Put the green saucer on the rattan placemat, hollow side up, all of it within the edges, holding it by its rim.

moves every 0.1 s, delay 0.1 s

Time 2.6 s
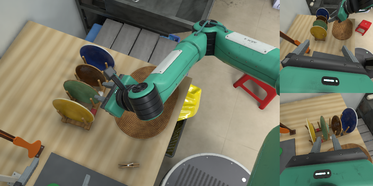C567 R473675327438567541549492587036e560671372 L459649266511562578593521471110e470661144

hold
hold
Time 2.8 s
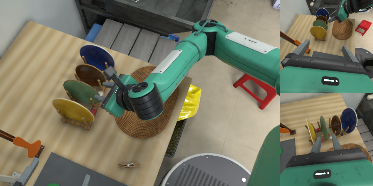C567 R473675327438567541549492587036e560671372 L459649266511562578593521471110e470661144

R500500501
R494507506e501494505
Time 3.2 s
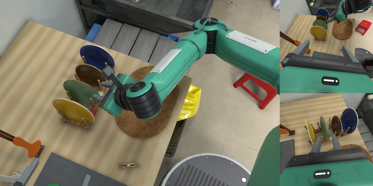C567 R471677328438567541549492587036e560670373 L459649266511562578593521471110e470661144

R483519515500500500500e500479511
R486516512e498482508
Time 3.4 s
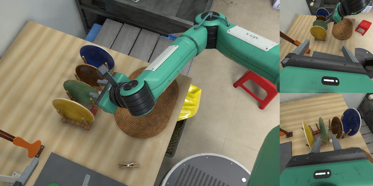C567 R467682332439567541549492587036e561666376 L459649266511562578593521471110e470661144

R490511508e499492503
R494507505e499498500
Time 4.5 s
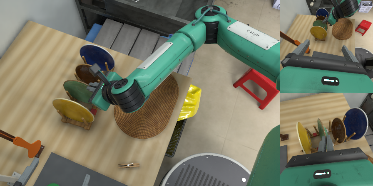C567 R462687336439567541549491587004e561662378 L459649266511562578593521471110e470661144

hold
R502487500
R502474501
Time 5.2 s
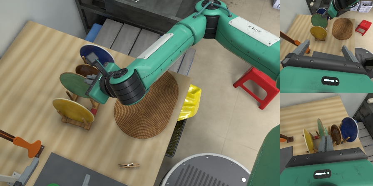C567 R462672336439568541549491587004e558655379 L459649266511562578593521471110e470661144

R501475501e496473505
R502492501
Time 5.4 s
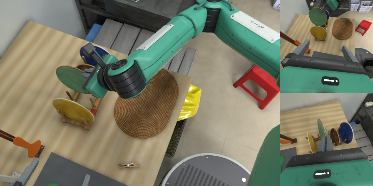C567 R462663336439568541549491587004e557647380 L459649266511562578593521471110e470661144

hold
R501498501
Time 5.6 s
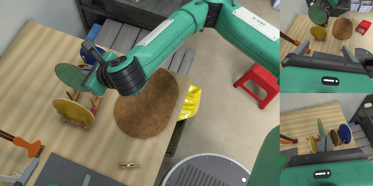C567 R463661336439568541549491587004e556645381 L459649266511562578593521471110e470661144

R503498501
R513497503497500501500
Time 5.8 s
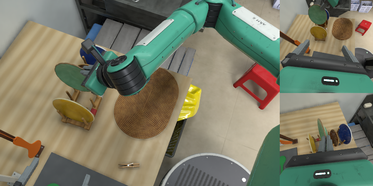C567 R463661337439568541549492587004e556645381 L459649266511562578593521471110e470661144

R524497505492499501500
R532499506487498502500
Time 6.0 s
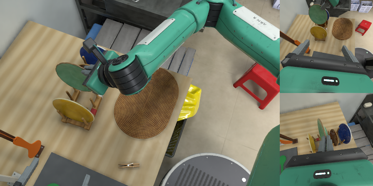C567 R465661337439568540549493587004e558645382 L459649266511562578593521471110e470661144

R535502507484497502500
R535506506482497502500
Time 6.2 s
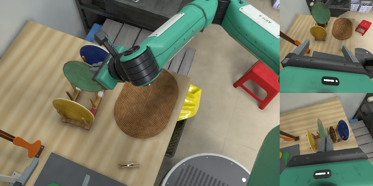C567 R471660338437571532548502588004e566647386 L459649266511562578593521471110e470661144

R535509506482497502500
R534511506482497501500
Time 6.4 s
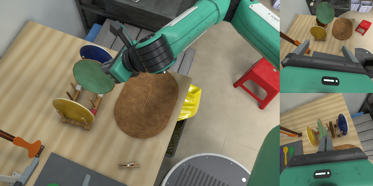C567 R479662340436574521545515588004e577650390 L459649266511562578593521471110e470661144

R534513505482498501500
R533515504482498502500
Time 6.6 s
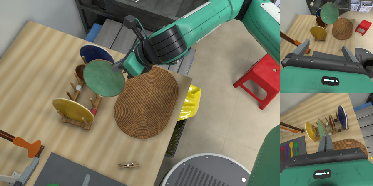C567 R486664341435575509543527586004e589652393 L459649266511562578593521471110e470661144

R532517504481497502500
R531519504481497502500
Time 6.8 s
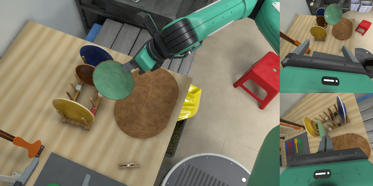C567 R493668342434575497541540582004e602654395 L459649266511562578593521471110e470661144

R529521504482497502500e557490500
R527523503482497501500
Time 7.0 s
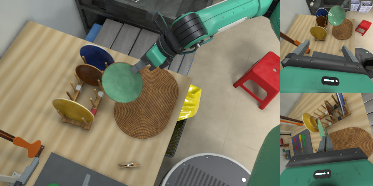C567 R500672343433573485539552576004e615653396 L459649266511562578593521471110e470661144

R526525503482497501500
R523526502482497502500
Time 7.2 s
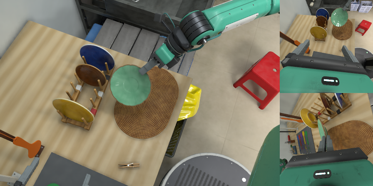C567 R506677343433569473537562569004e627650395 L459649266511562578593521471110e470661144

R521527501482497502500
R519529501482497501500
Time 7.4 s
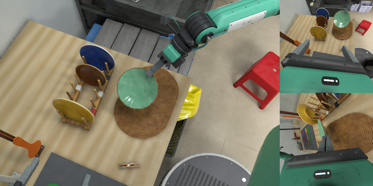C567 R511683344432563462534572561004e636648394 L459649266511562578593521471110e470661144

R515530500482497501500
R511529500484498502500
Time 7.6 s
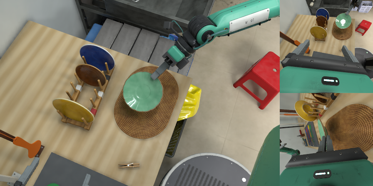C567 R515690344433557453532580551004e641646393 L459649266511562578593521471110e470661144

R508527499487499502500
R506524498492499501500
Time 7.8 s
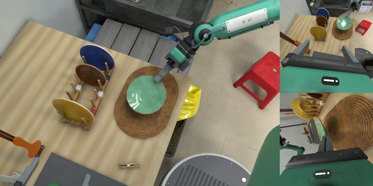C567 R517696345433550445530586541004e643649392 L459649266511562578593521471110e470661144

R503520499
R501511499
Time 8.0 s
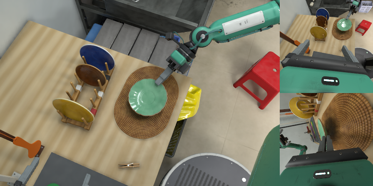C567 R518702345433545441529589535004e644653391 L459649266511562578593521471110e470661144

hold
hold
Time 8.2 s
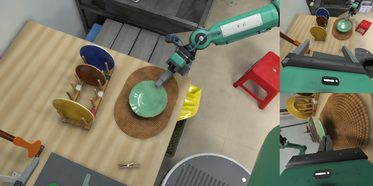C567 R519705345433545441529589535004e644654390 L459649266511562578593521471110e470661144

hold
hold
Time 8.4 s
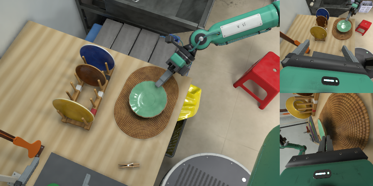C567 R519705345433545441530589535004e644654390 L459649266511562578593521471110e470661144

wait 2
R500498498
hold
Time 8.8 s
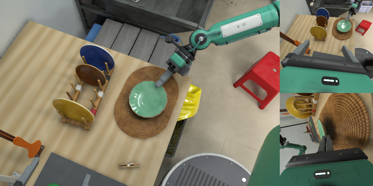C567 R519705345433545441530589535004e644654390 L459649266511562578593521471110e470661144

hold
hold
R501503499
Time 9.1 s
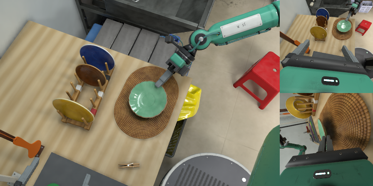C567 R518705344433545441529589535004e643654390 L459649266511562578593521471110e470661144

R501507499499500500500
R501507500
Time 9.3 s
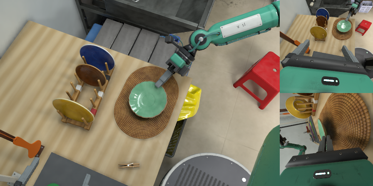C567 R518706344433545441529589535004e643655390 L459649266511562578593521471110e470661144

R501505500499500501500
R501503499
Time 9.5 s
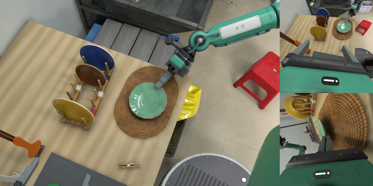C567 R518708345433545441530589534004e643656390 L459649266511562578593521471110e470661144

R500502499500500500511
R500501499
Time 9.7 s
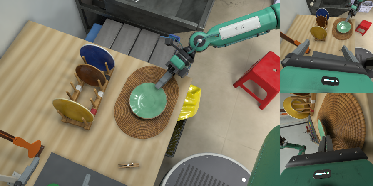C567 R519709344433544441529589534004e643657389 L459649266511562578593521471110e470661144

hold
hold
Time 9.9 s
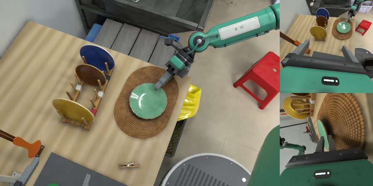C567 R518709345433545441529589534015e643657389 L459649266511562578593521471110e470661144

R501499499500500500513
hold
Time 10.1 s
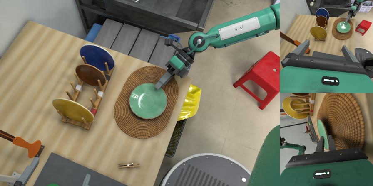C567 R518710344433545441529589534015e643657389 L459649266511562578593521471110e470661144

hold
hold
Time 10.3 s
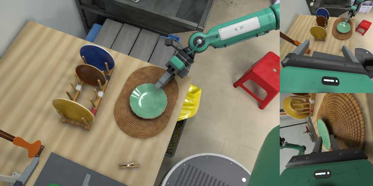C567 R518710344433545441529589534028e643657389 L459649266511562578593521471110e470661144

R504498503
R508497507
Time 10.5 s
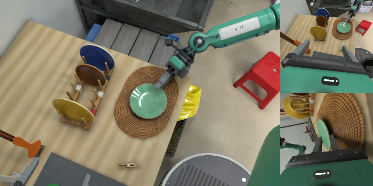C567 R519709344433545441529589534028e643657389 L459649266511562578593521471110e470661144

R513496510
R517494513
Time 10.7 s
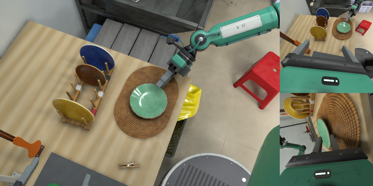C567 R521709346433545441529589534028e644655389 L459649266511562578593521471110e470661144

R520488516
R521482518
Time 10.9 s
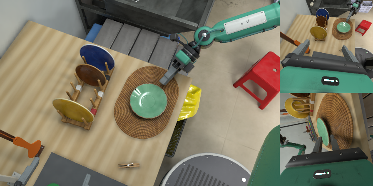C567 R525707350433545441530589534028e647652389 L459649266511562578593521470110e470661144

R518477515
R513473511
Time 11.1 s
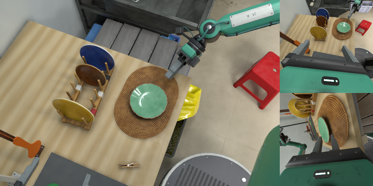C567 R529703354433545441530589534028e651645390 L459649266511562578593521471110e470661144

R508475507
R506480504
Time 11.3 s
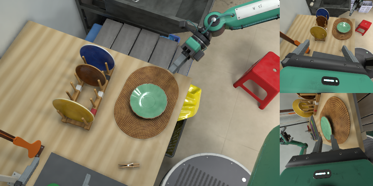C567 R531697356433545441530589535028e654638390 L459649266511562578593521471110e470661144

R504488501
hold
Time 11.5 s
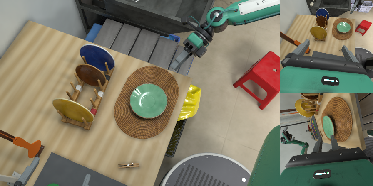C567 R532693357433545441530589534028e655633390 L459649266511562578593521471110e470661144

hold
hold
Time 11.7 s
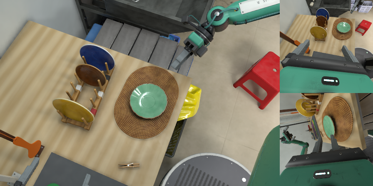C567 R533693357433545441529589534028e655632390 L459649266511562578593521471110e470661144

hold
hold
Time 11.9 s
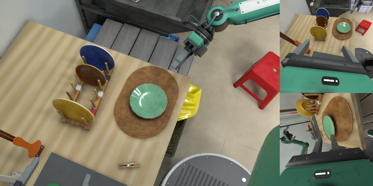C567 R533693357433545441529589534028e655632390 L459649266511562578593521471110e470661144

hold
R501499500
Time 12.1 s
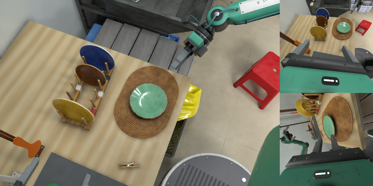C567 R533693357433545441529589534028e655632390 L459649266511562578593521471110e470661144

hold
hold
